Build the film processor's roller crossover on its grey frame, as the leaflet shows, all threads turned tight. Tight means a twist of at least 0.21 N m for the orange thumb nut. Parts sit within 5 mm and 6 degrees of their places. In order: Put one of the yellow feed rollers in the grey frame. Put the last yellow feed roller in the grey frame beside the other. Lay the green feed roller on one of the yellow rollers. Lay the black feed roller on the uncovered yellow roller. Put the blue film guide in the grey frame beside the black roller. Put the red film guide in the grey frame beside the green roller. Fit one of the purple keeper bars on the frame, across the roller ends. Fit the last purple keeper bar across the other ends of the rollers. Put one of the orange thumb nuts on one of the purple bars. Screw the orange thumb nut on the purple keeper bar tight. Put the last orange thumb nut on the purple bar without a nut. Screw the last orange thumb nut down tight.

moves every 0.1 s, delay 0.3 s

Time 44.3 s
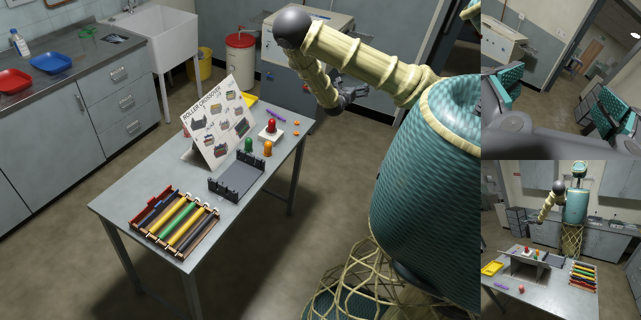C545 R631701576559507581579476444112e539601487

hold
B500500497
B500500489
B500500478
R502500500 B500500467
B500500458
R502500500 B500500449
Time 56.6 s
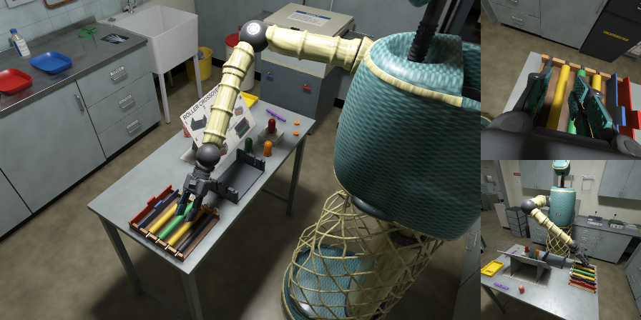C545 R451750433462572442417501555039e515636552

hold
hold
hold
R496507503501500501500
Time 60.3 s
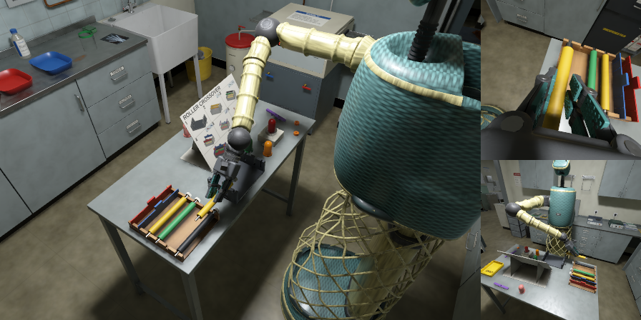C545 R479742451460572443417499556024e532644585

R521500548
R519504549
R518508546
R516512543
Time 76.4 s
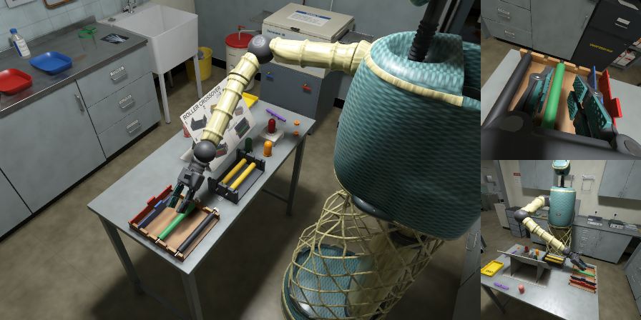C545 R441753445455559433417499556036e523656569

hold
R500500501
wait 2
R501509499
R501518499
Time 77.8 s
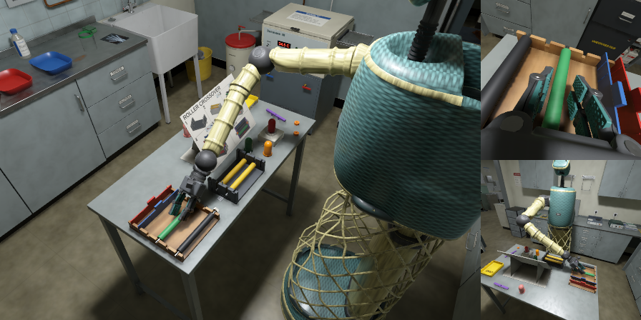C545 R442766445455559433417499556036e524668567

R500499500
hold
hold
R500499500
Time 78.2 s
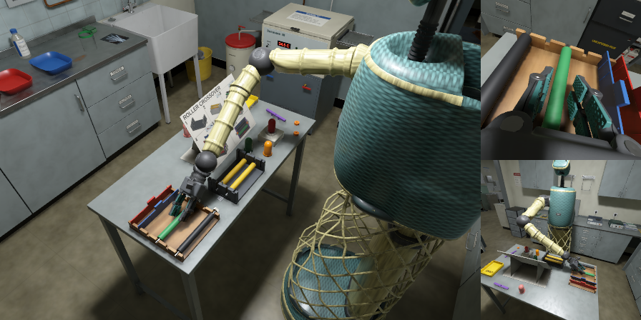C545 R442767445455559433417499556033e524669567

R500495500
R500489500
R501484500
R501482500
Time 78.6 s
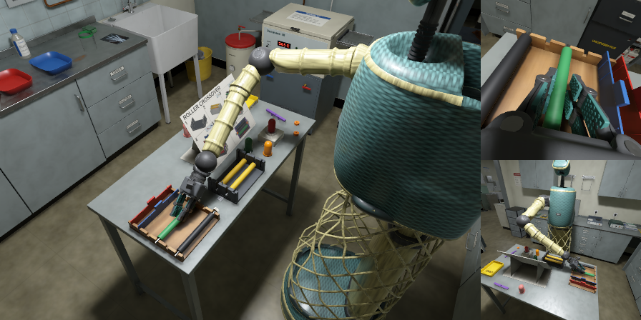C545 R442767445455559433417500556024e524668567

R500487500
hold
hold
hold
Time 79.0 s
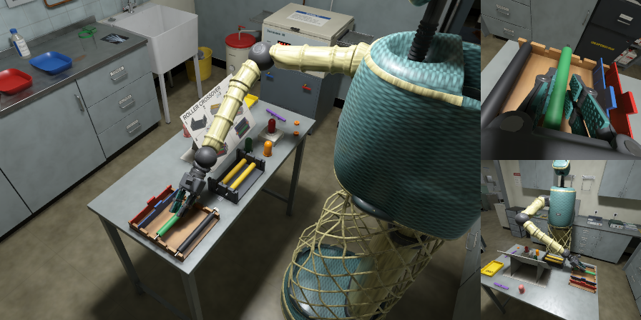C545 R442760445455559434417499556024e524664569

hold
R501499500
R501499499
R501499499
R501499499
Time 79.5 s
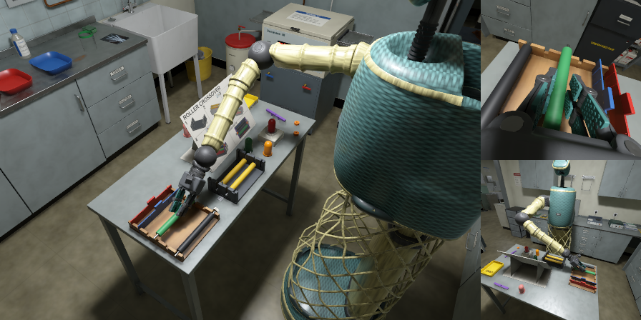C545 R442760445455559433417499556024e524662569

hold
hold
R506493505
R513485511
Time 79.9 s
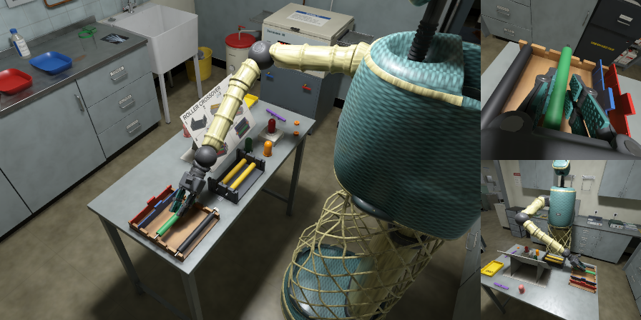C545 R442760445455560433417499556024e524662569

R521477519
R528473525
R532473528
R533474528
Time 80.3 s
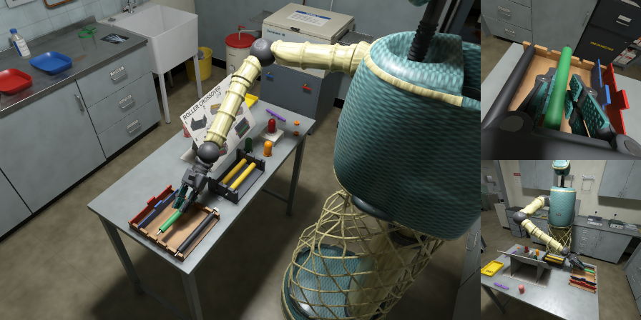C545 R446755448455560434417499556024e526661573

R533476529
R535480531
R537483533
R537485533
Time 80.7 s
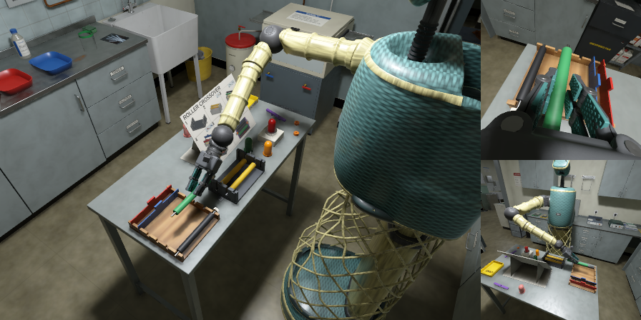C545 R459744460454559434417499556024e536655589

R537489532
R537491533
R538494533
R538497533
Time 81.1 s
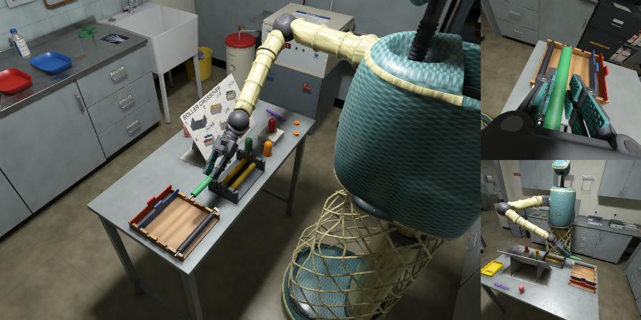C545 R476736475454559434417499556024e550649605

R536502532
R534508530
R530517526
R525523522
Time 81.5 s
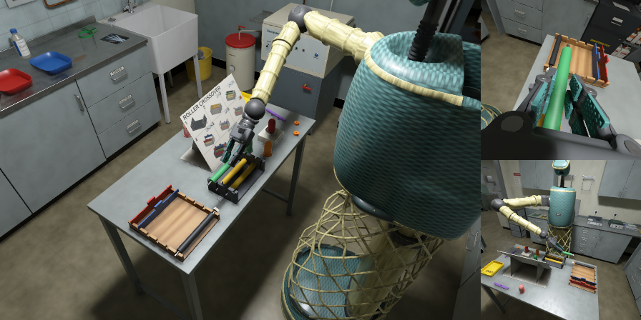C545 R492734489454559433417499556024e568645619

R517528515
R510528508
R505523503
R502515501
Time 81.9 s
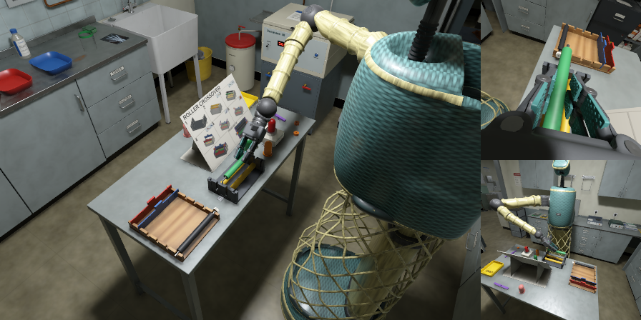C545 R504742500455559433417500556024e583647627

R500507500
hold
hold
hold
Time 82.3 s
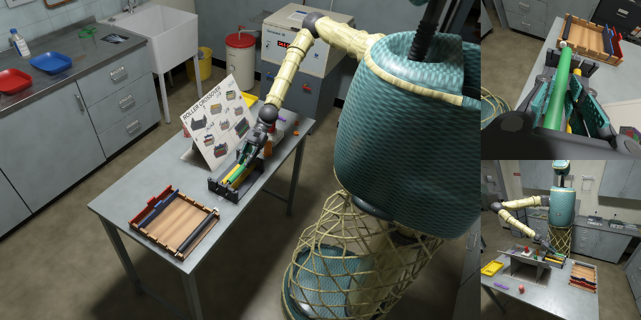C545 R506751502455559433417500556024e586655628

hold
R500499499
R499499499
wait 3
R500500500
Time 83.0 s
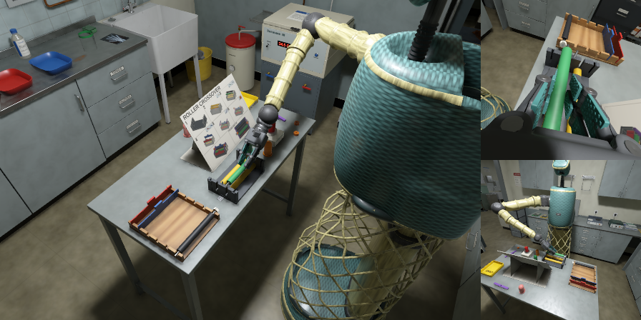C545 R506751502455559433417500556024e586656627

R500502499
R500506499
R500510499
R500514500
R500515500
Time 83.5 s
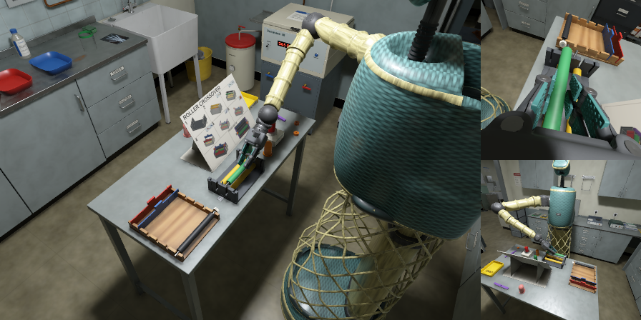C545 R506752501455559433417500556024e586656627

R500512500
R501508500
R500504500
hold
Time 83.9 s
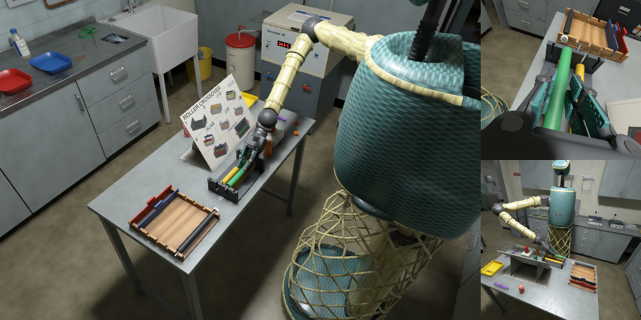C545 R506757501455559433417500556024e586661627

hold
hold
R500499500500500500512
hold
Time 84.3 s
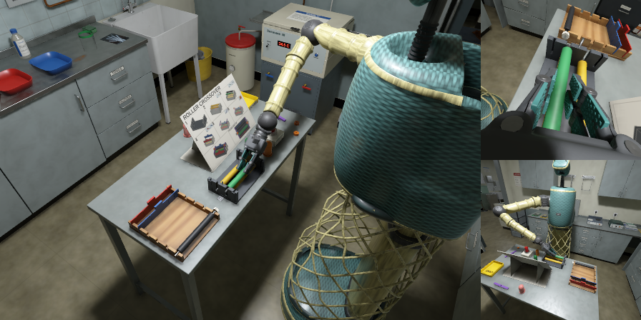C545 R506760501455559433417500556024e586663626

R500500499
hold
R500494500
R500484500
R497475494
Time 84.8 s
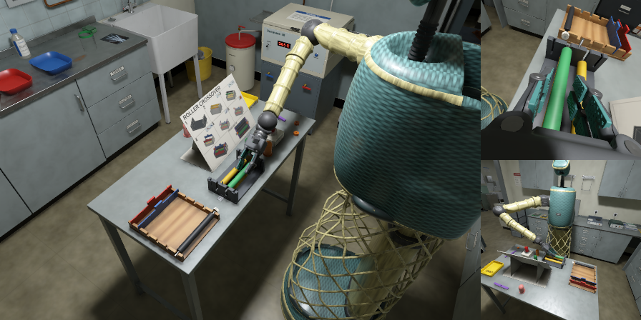C545 R506760501455559433417500556036e586663626

R491468484
R483469472
R476477461
R472486455
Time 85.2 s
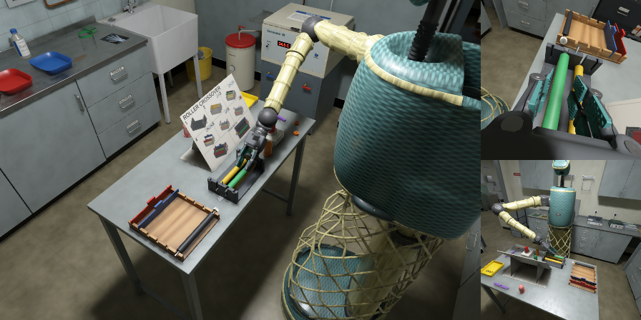C545 R505753501455559433417500556036e585658627

R471492454e460517474
R471495454e460518471
R472497453e460517468
R471497453
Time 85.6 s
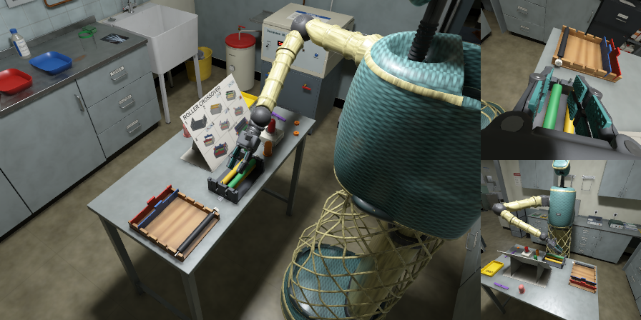C545 R496743485455560433417500556036e570656619

R471498453
R472500454
R473502454
R473504456
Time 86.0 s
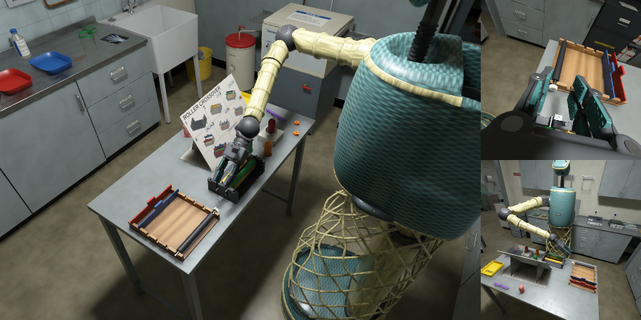C545 R483742465455560433417500556036e552662605

R473508459
R477514464
R482520471
R488521482
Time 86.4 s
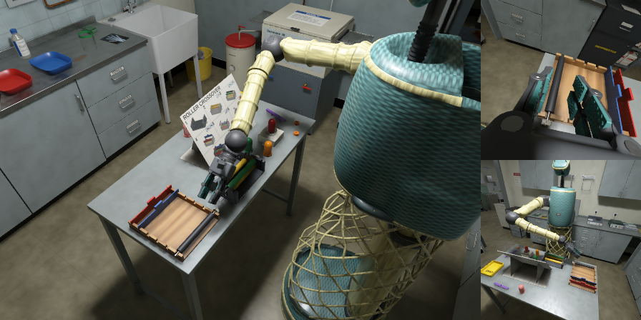C545 R470742445455560433417500556036e536666587

R494518493
R499512499
R500505500
R500502500
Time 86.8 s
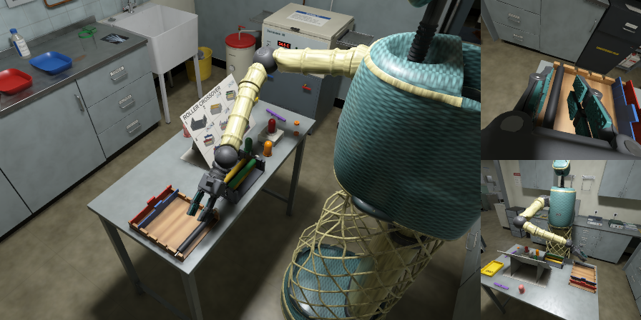C545 R462750432455560433417500556036e529672574

R500501501
R500500501
hold
R500501500
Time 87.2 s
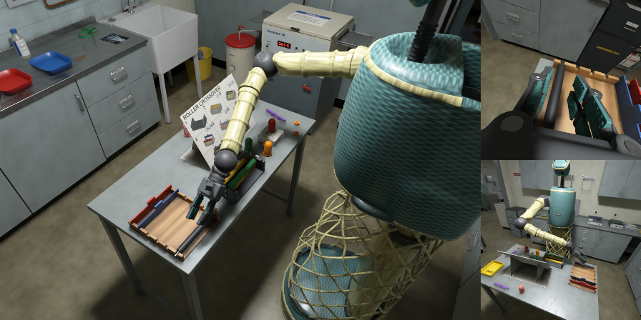C545 R462753431455559433417499556036e529675573

R500508500
R500517500
R500524500
R500526500
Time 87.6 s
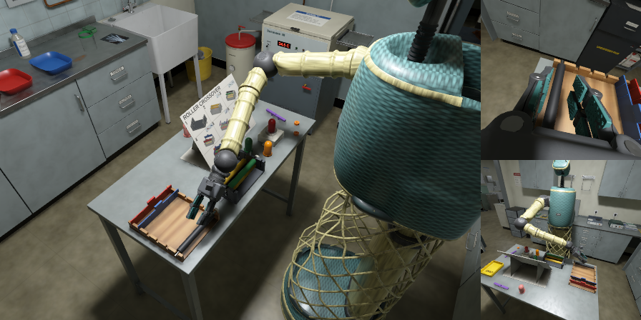C545 R462753431455559433417499556036e529675573

R500522500
R501514500
R501507500
hold
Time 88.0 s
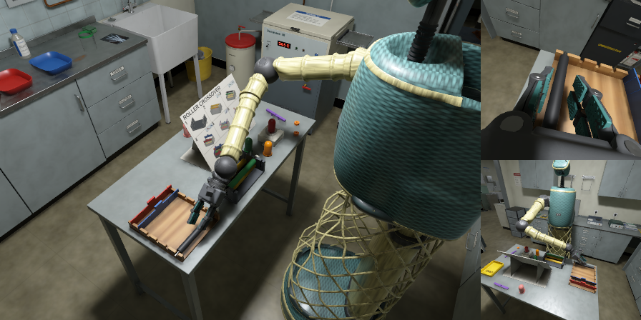C545 R461763431455559433417500556036e531683572

R500500500
R500500500500500500464
hold
hold
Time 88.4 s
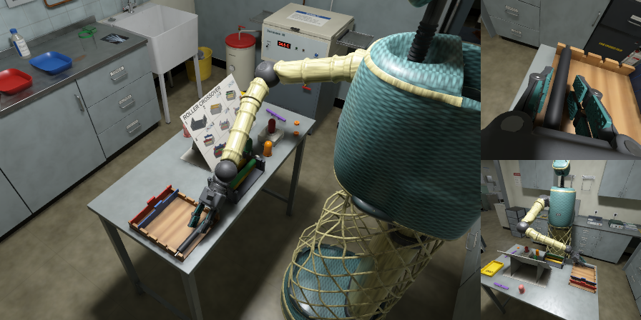C545 R462766431455559433417499556036e531686571

hold
R500499500
R500495500
R500490500
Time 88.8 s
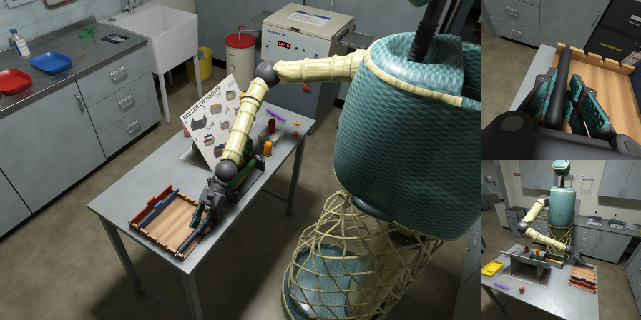C545 R462767432455559433417499556024e531686571

R500484500
R500481500
R500487500
hold
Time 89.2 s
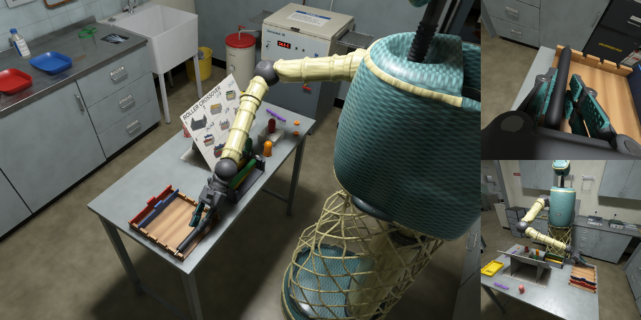C545 R462764432455560433417500556024e531684571

R500499499
hold
R501497500
R501489502
R502480505
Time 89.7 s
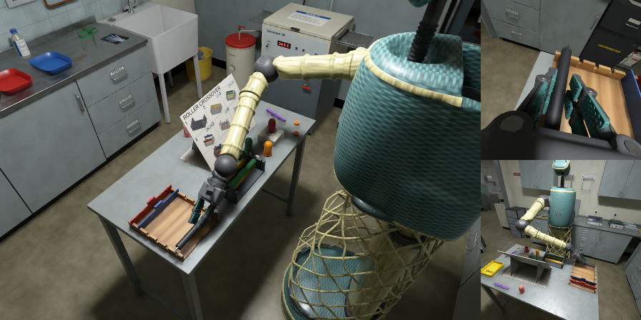C545 R462760431455559433417499556024e530680572

R507470515
R512464525
R515466533
R517471537
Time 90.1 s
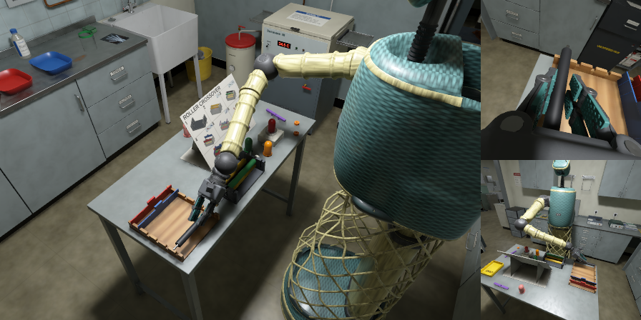C545 R462755433455559433417499556024e530677574

R518477541
R518481543
R519485546e531476537
R520488546
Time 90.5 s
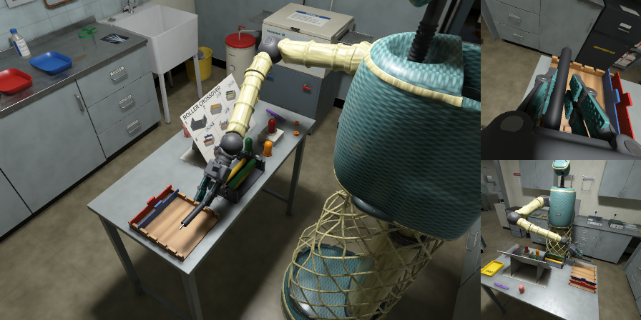C545 R468741446455559434417499556024e536663588

R521492547
R520495547
R520500547
R520504547
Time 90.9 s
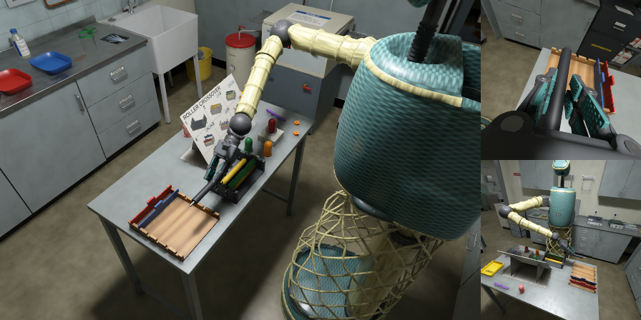C545 R477734466455559433417499556024e549653604

R520509546
R519513544
R517518540500500500500
R515523535
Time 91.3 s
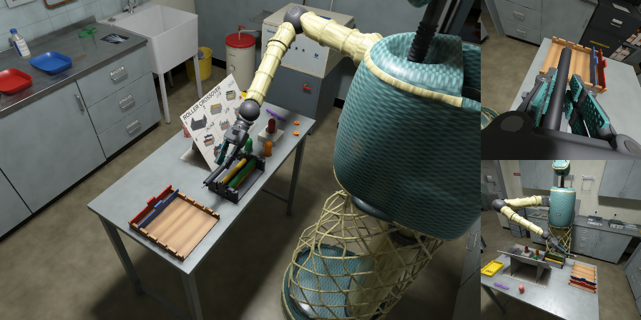C545 R486733486455559433417499556024e565644616

R511527526
R507527516
R503522507
R501515502
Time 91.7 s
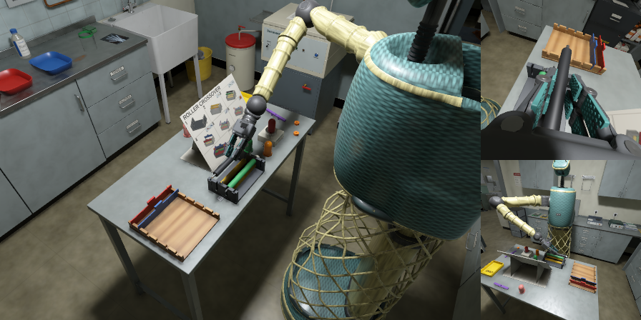C545 R493739502455559433417500556024e578641624

R501507500
hold
hold
hold
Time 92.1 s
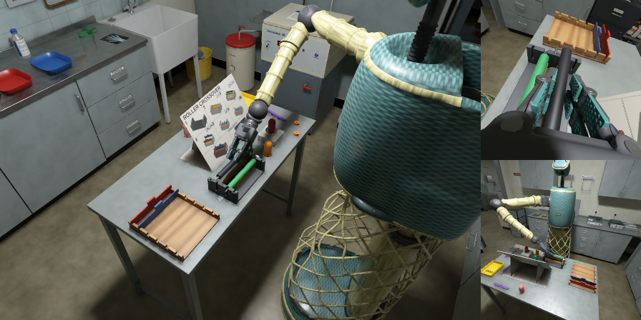C545 R495751509455559433417500556024e580647625

R500500499
R500502499
R499506499
R500509500
R500513500
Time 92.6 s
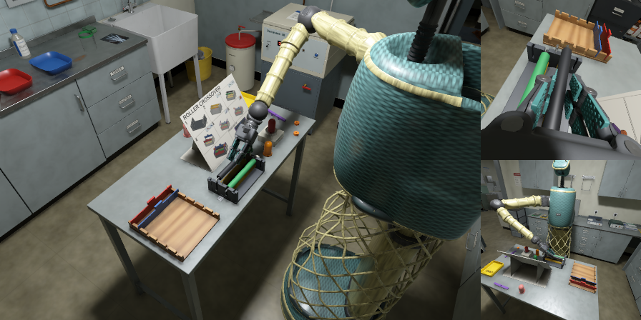C545 R495751508455559433417500556024e580648625

R500515500
R500512500
R501508500
R500504500
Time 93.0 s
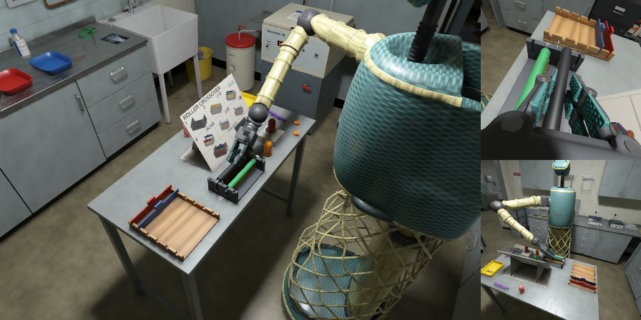C545 R495755508455559433417500556024e580652625

hold
hold
R500500499500500500512
hold
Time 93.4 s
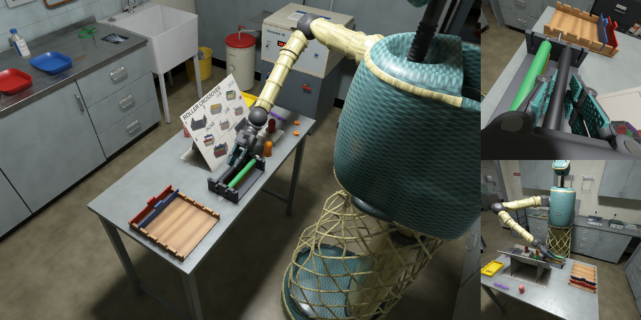C545 R495760508455559433417500556024e580656625

hold
hold
R500498500
R500490500
